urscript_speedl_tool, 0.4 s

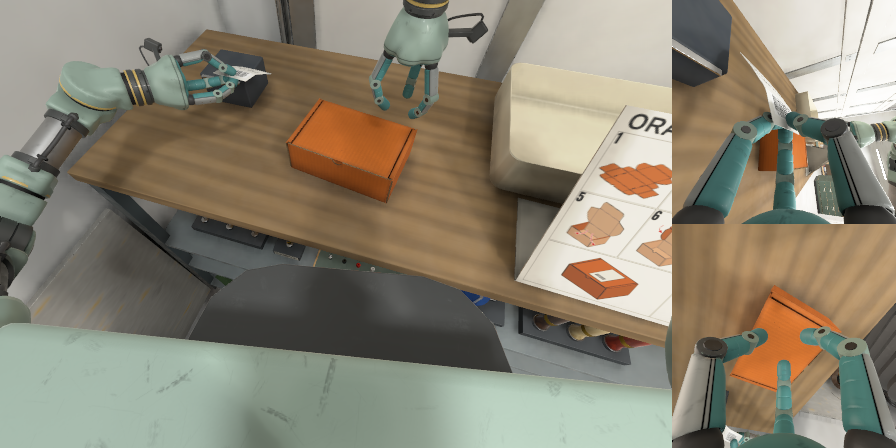R 120 354 457, 0 100 0, -43 0 -90, 43, tips 0 -30 146, 25 15 147, -26 15 147. L -215 378 560, 83 22 50, 10 -96 26, 0, tips 0 11 146, 4 -1 146, -6 -2 146. Base. Head 5 60. Camera 1358, 0 87 50, 100 0 0

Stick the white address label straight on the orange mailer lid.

speedl(in_tool([0.000, 0.000, 0.000, 0.00, 0.00, 0.00]), a=5) # right
rq_move(176) # right
set_thumb([0.000, 0.000, 0.000]) # right
set_index([0.000, 0.000, 0.000]) # right
set_middle([0.000, 0.000, 0.000]) # right
speedl(in_tool([-0.180, 0.005, 0.062, 0.09, -0.10, -0.01]), a=5) # left
rq_move(250) # left
set_thumb([0.000, 0.000, 0.000]) # left
set_index([0.000, 0.000, 0.000]) # left
set_middle([0.000, 0.000, 0.000]) # left
set_base([0.000, 0.000, 0.000])
set_head([0.00, 0.00])
